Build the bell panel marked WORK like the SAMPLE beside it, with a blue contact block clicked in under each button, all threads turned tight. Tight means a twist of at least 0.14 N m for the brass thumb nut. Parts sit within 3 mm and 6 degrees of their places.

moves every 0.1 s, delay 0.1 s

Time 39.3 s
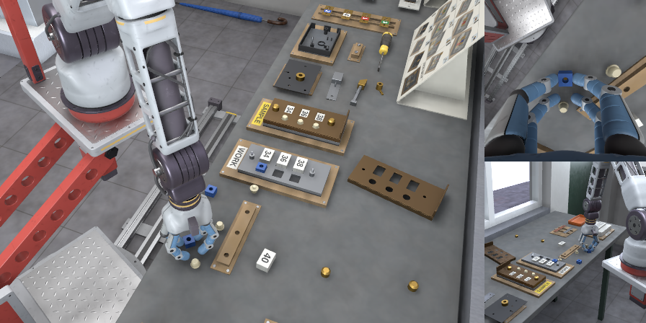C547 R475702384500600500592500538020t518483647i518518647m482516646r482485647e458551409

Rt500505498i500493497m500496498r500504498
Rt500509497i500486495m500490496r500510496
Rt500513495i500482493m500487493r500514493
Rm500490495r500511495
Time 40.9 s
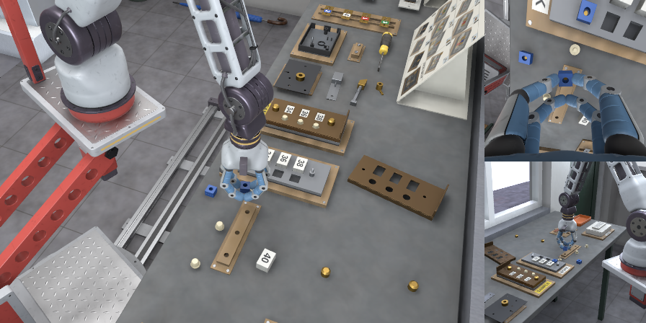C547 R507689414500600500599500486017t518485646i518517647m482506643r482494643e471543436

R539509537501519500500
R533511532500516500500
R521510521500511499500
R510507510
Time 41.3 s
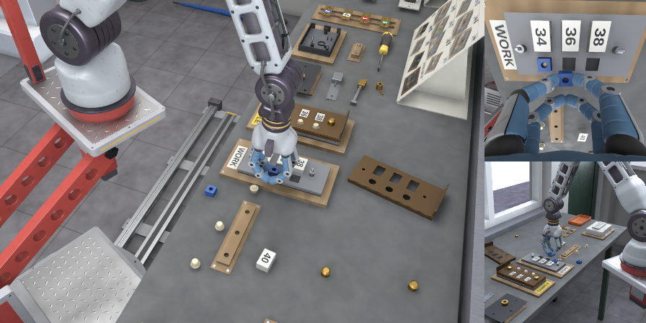C547 R520693427499600499593500464017t518485646i518517647m482506643r482494643e480547444

R503504502501502499500
hold
R500501500
R500501500
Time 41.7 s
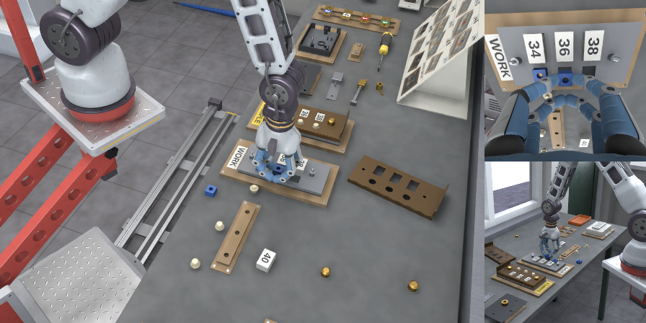C547 R521694428500600500593500463017t518485646i518517647m482506643r482494643e481548443

hold
hold
hold
R501500504495499506500
R502501506491499510500
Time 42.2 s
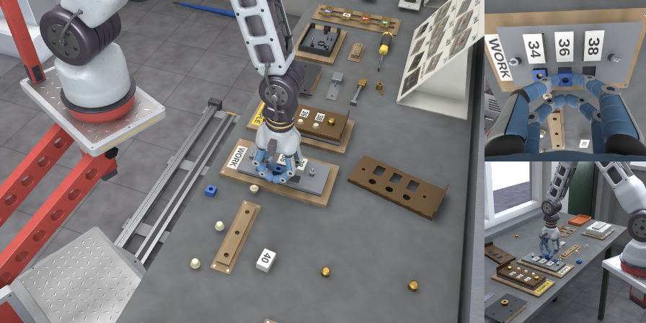C547 R521694428500600500593500463017t518485646i518517647m482506643r482494643e482548444

R502503505492499508500
R501504501
R501503501
R502501501
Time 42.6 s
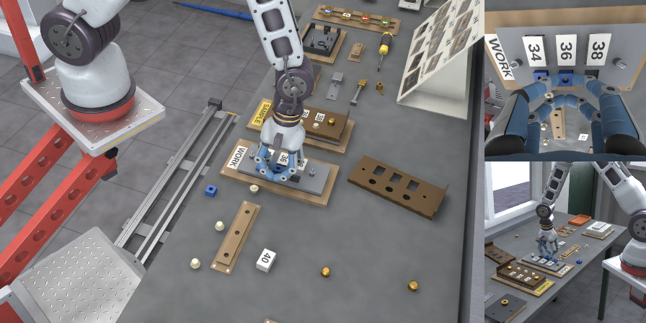C547 R521695429491599491593505464017t518485646i518517647m482506643r482494643e486550448

R501501500503500497500
R499503498506500494500
R497503497506500493500
R498502498505500494500
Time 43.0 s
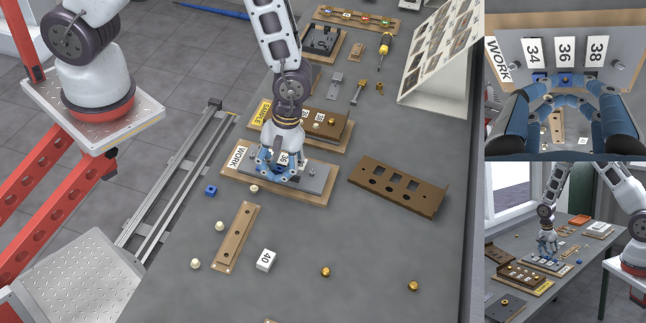C547 R521696429496600496593503464017t518485646i518517647m482506643r482494643e484550445

R499501498
hold
hold
hold
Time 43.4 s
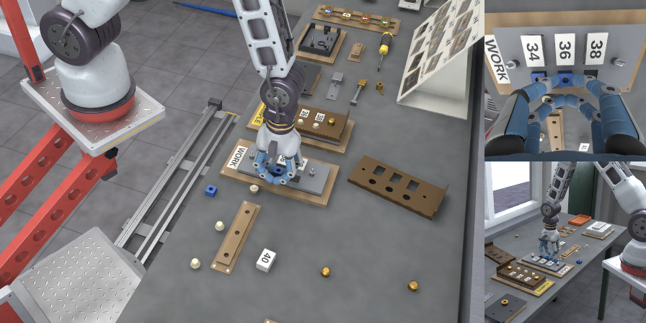C547 R521697429500600500593500464017t518485646i518517647m482506643r482494643e483549443

Rt500506498i500490497m500497499r500503499
R499501500t499500500i500499500m500499500r500501500
Rt500499500i500501500m500501500r500499500
hold
Rt500499500i500501500m500501500r500499500
Rm500501500r500499500
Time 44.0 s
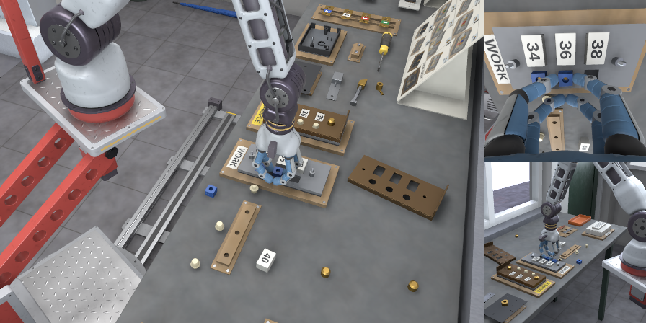C547 R521697429500600500593500464021t518483647i518519647m482508643r482493643e483549443

Rt500495499i500504499m500505500r500495500
Rt500496500i500505499m500510502r500490502
Ri500503500m500511503r500489503
R500498500500501500500i500501500r500491502
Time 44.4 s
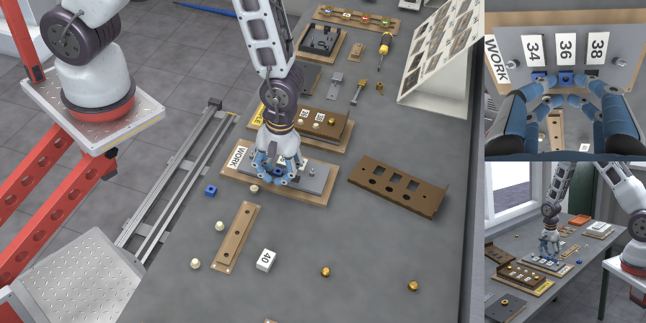C547 R521697429500600500593500464028t518479646i518523646m482514644r482486644e483549443

R498492500500503500500i500499500m500505501r500494501
R492485499499508500500m500503501r500497501
R480478498497520502500r500498501
R469476497495532504500t500498500i500501500m500504501r500497501
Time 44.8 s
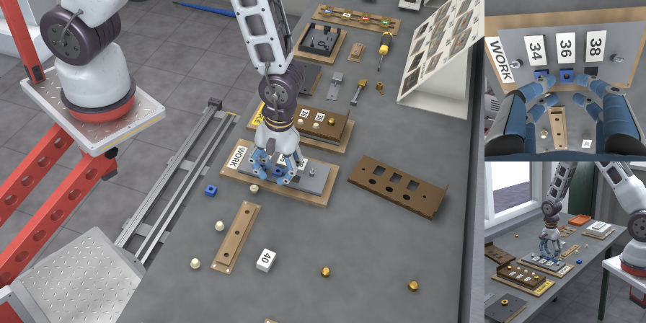C547 R519693428500600499590500456028t518478647i518523647m482521646r482479646e478545445

R462481496494541506500m500503500
R458489496494545507500
R458495496495547508500
R459500496497548509500
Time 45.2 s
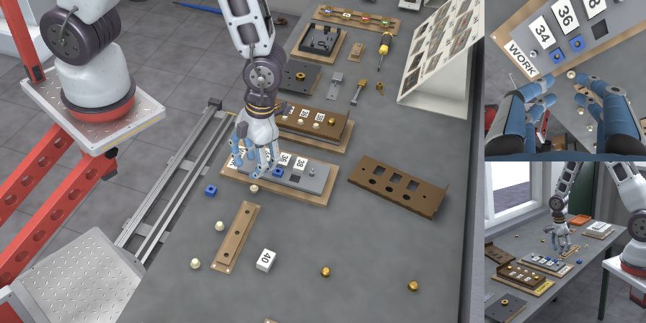C547 R505686427491599494558500419031t518477647i518524647m482523647r482477647e472540446

R461506496498548510500
R462511496499546510500
R467516496500541509500
R473517496501533507500
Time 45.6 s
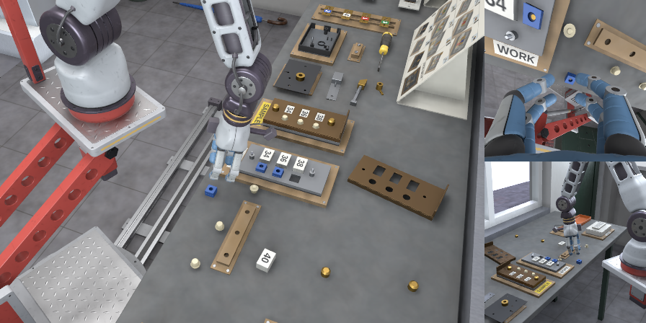C547 R486689425474597503488500401031t518476647i518524647m482524647r482477647e471542438

R484513497501520504500
R493508499501509501500
R498505500
R499503500
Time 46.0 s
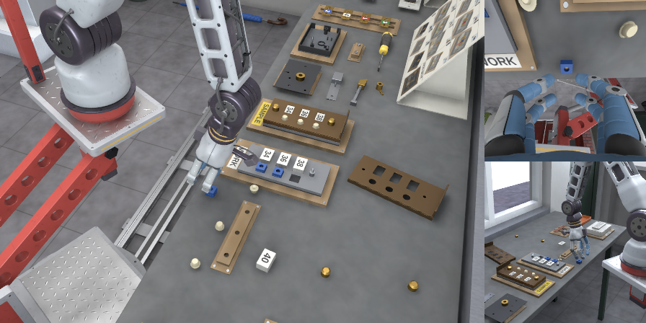C547 R480693424472595512463500407031t518476647i518524647m482524647r482477647e473545433

hold
hold
R500504499
R499509499500501501500
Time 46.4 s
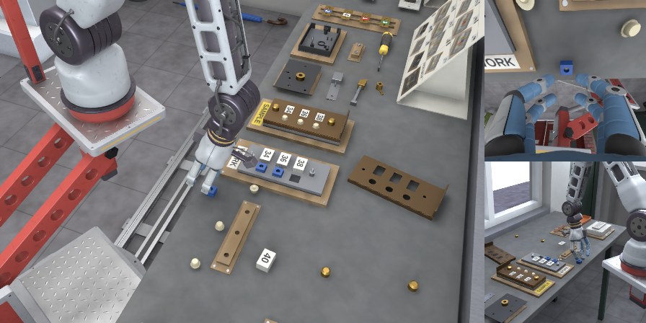C547 R480694424472595512463500407031t518476647i518524647m482524647r482477647e473546433

R499513499
R499514499500501500500t500502500i500498500m500498500r500502500
R500511499t500506500i500495500m500495500r500506500
R500508500t500509500i500491500m500492500r500509500
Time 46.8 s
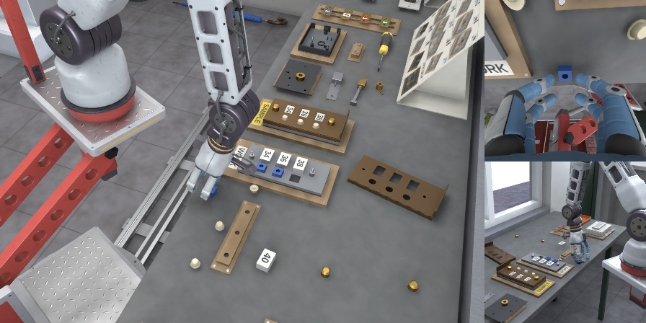C547 R480699424471595512462500408030t518477647i518523647m482523646r482477647e476549430

Rt500506500i500495500r500506500
Rt500506500i500495500m500495500r500506500
Rt500500499i500500499m500495500
Rt500505498i500492497m500495498r500506498
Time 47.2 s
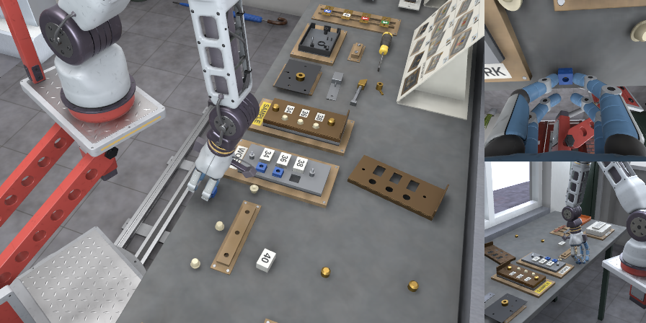C547 R480700424471595512462500408019t518484647i518519647m482515647r482486647e477550429

Rt500509496i500485495m500490496r500511495
Rt500513495i500481493m500487494r500515493
Rr500511495
Rt500514495
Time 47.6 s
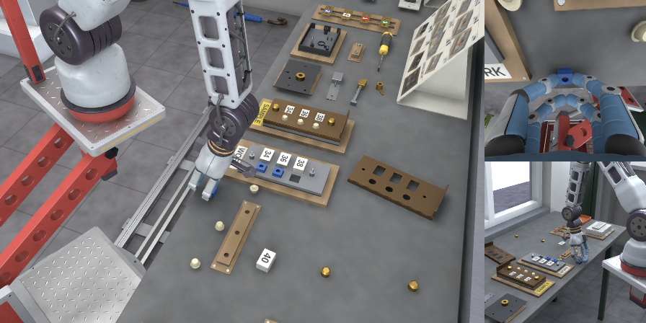C547 R480700424471595512462500408017t518484647i518517646m482507643r482495643e477550429

R502499500500499500500
R511493500500491500500
R522485501500479500500
R537477502500465500500
R548473502500456500500
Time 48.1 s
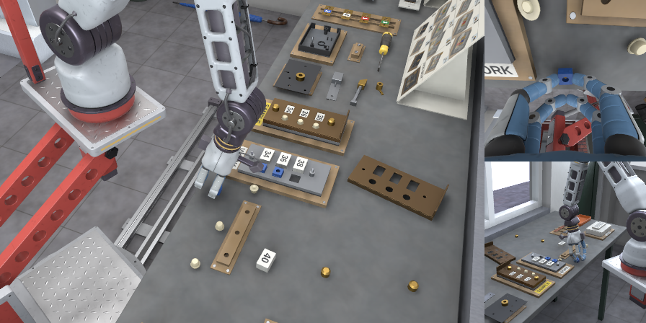C547 R484698424470595508474500403017t518485647i518517647m482507643r482495643e478549433

R555476502500450500500
R556484502500448500500
R557495503500448500500
R557503503500450500500
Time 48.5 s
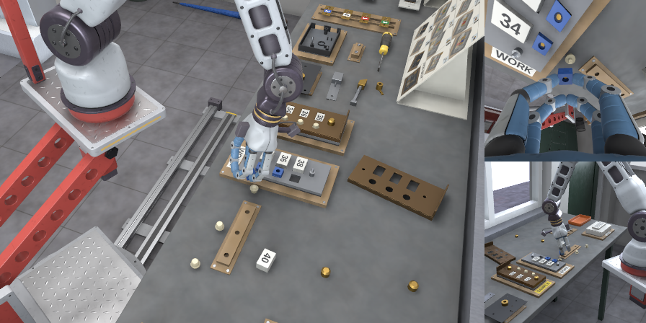C547 R505688424471595488541500409017t518485647i518517647m482507643r482495643e481546446

R553509503500453499500
R546511503500460499500
R530510502500474499500
R515507501500487499500
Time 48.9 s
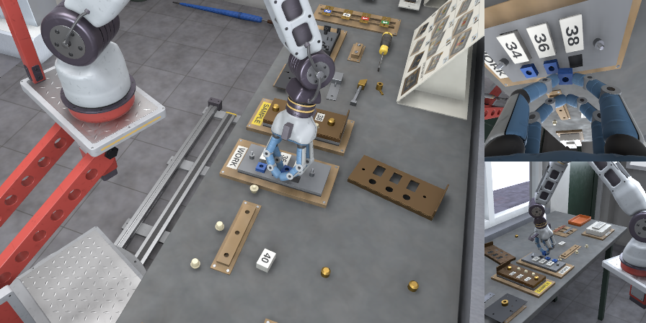C547 R527691425485595473588501453017t518485647i518517647m482507643r482495643e488551453

R504503500
R500503500
R499502500
hold
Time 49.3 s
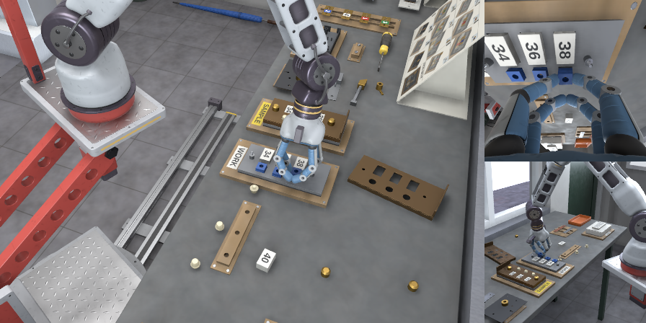C547 R531693425489595471593500463017t518485647i518517647m482507643r482495643e490553453

hold
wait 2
R501501500495500506500
R501501500490500510500
R502503501492500508500
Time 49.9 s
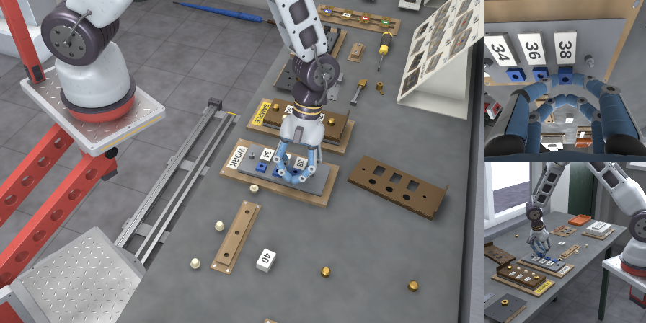C547 R531693425486594469593501463017t518485647i518517647m482507643r482495643e491554454

R500503500
R501504501
R502502501
R501501500503500497500
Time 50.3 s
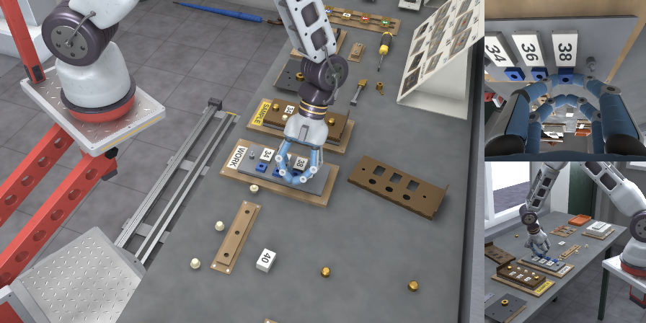C547 R531694425480591463593505463017t518485647i518517647m482507643r482495643e495558456

R499501498506500494500
R498501497506500493500
R498502498505500494500
R498501499
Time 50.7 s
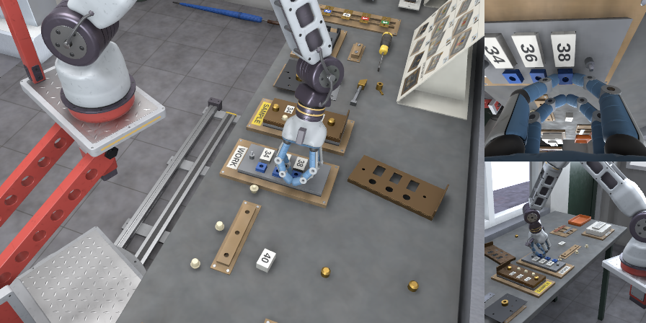C547 R531695425487594469593501463017t518485647i518517647m482507643r482495643e492555453

R499500499
R500500500501500500500
hold
R500500500500500500500
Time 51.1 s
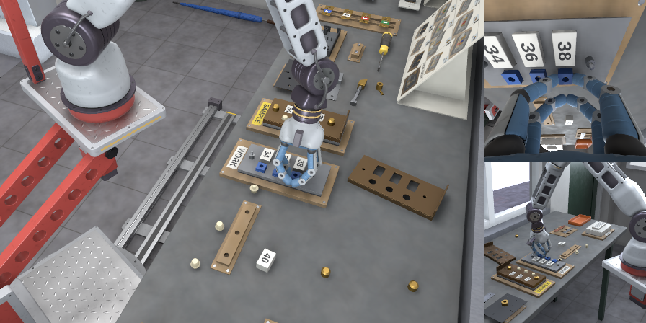C547 R531695425488595471593500463017t518485647i518517647m482507643r482495643e492555453

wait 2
Rt500510496i500486495m500495498r500505498
R500501500t500503499i500495499m500498499r500502499
Rt500499500i500501500m500501500r500499500
hold
Rt500499500i500501500m500501500r500499500
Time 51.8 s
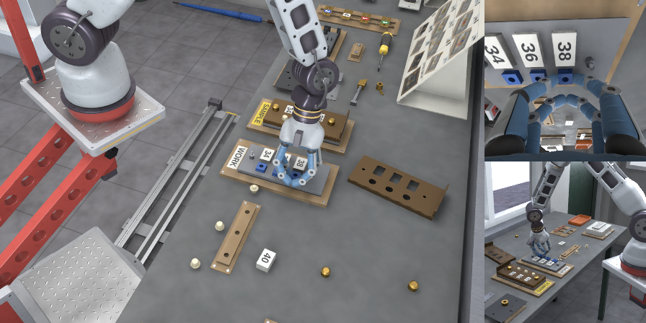C547 R531695425489595471593500463020t518483647i518519647m482509644r482494643e492555453

Rt500499500i500501500m500501500r500499500
Rt500497500i500503500m500503500r500497500
Rt500494500i500506500m500508501r500490501
Rt500493500i500507500m500510502r500488502
R500499499501500500500t500504500i500497500m500502503r500498503
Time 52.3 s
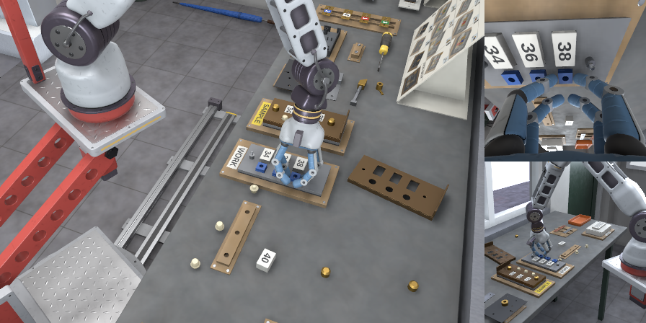C547 R531695425488595471593500463028t518479647i518523646m482515645r482486644e492555453

R499496499504500498500t500505500i500496500m500500502r500500502
R499492498509500496500m500497501
R499489497513500495500t500505500i500495500m500495500r500504500
R500491496515500494500t500505500i500495500m500495500r500504500
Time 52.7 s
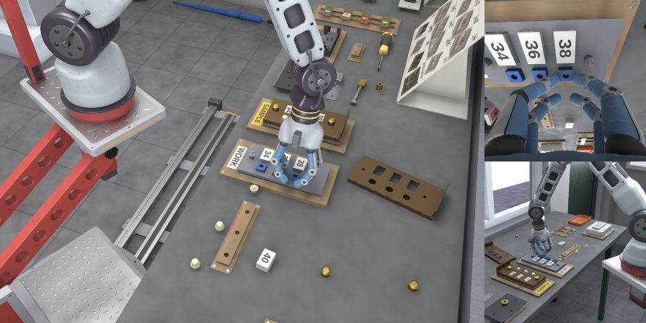C547 R531693425492598482593501463018t518484647i518518646m482514647r482486646e488552449

R500498497515500493500t500505500m500495500r500504500
R500503498512500495500t500505500i500495500m500495500r500504500
R500504499507500497500t500505500i500495500m500495500r500504500
R500503499t500505500i500495500m500495500r500504500
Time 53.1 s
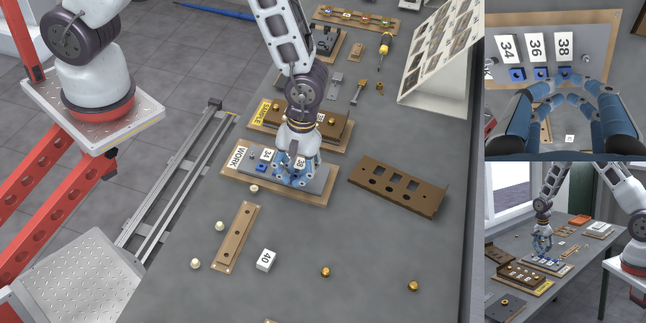C547 R531693424499600499593500463006t518491647i518513647m482508647r482491646e485551443

R500502500501500499500t500505500i500495500m500496500r500505500
Ri500495500
Ri500495500
Rt500502499i500497499m500495498r500504498
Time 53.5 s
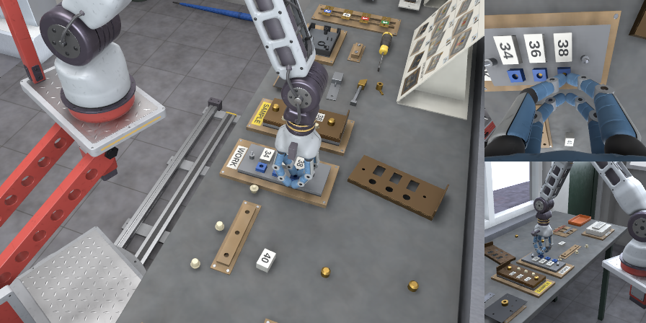C547 R531693424500600500593500463000t518495647i518508647m482507648r482493647e485551442

R499501500t500507497i500491496m500489495r500510496
R499504500t500504498i500495497m500493497r500506497
R500506500t500504498m500493497r500507497
R500506500
R500504500r500506497
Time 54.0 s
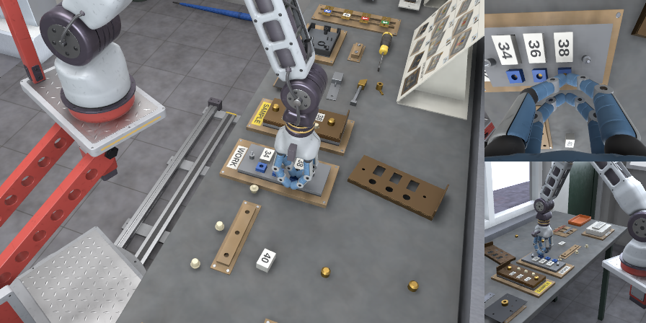C547 R531695424500600500593500463000t518496646i518508646m482506647r482494647e486552442

R500506500t501514493i500480490m500478488r500521489
R500507500t501527483i500462474m500461471r500539472
R500508500t500535472i500452458m500451454r500548455
R501510500t500535473m500452455r500548456
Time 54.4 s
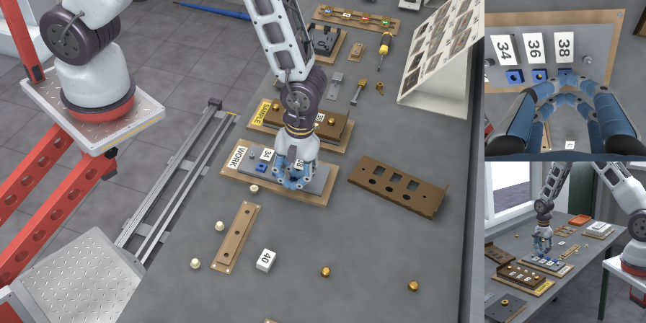C547 R531695424500600500593500463000t518497646i518507646m482505647r482495646e486552442

R501510500t500534474i500454460
R501510499r500547457
hold
R501511500
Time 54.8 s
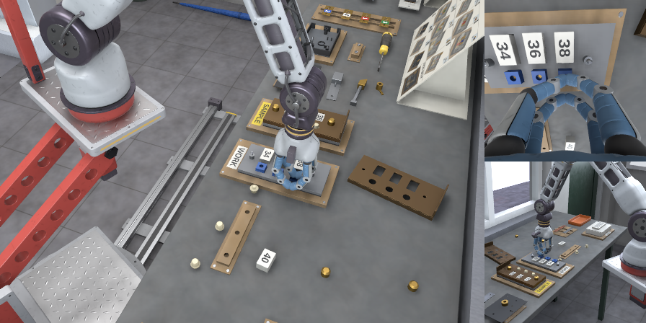C547 R531696424500600501593500463000t518498645i518506645m482504646r482496646e486552441

hold
R501511500499500501500
hold
hold
R501503500
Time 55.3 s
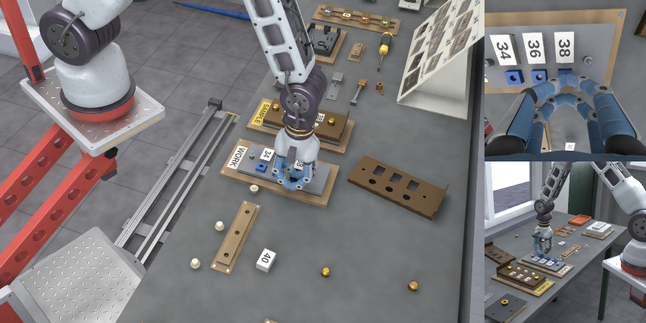C547 R531696424500600501593500463000t518498645i518506645m482504646r482496646e486553441

R500495500
R495493502
R488492505
R482496508
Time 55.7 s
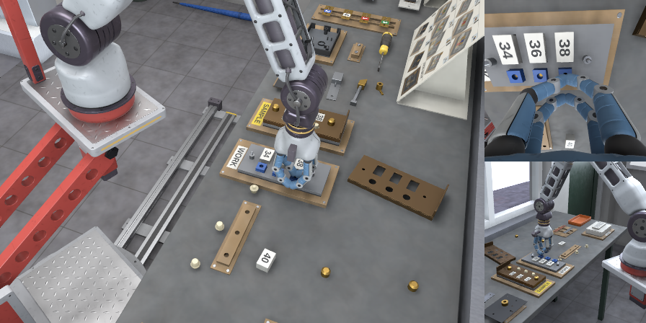C547 R529694425500600500593500463000t518498645i518507645m482504646r482496646e484550443

R479497509
R483501507
R489503504
R495505502
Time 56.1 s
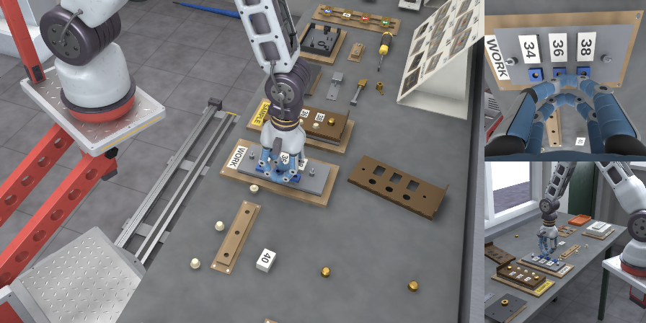C547 R522693428500600500593500463000t518498645i518507645m482504646r482496646e481548444

R497504501t501528479i500459468m500458464r500542465
R500505500t500523485i500466477m500465473r500535474
R500505500t500516489i500474484m500472481r500527482
R500505500t500510494i500483491m500482489r500518489
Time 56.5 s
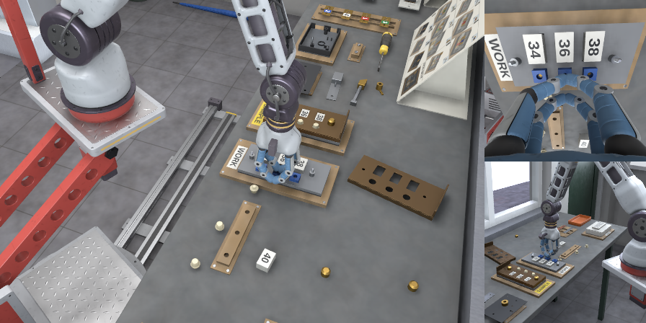C547 R521695428500600500593500463000t518498645i518507645m482504646r482495646e482548443

R500506500t500513493i500481489m500478487r500521487
R500508500t500526483i500464474m500462470r500538471
R500509500t500533474i500455461m500453456r500546457
R499511501
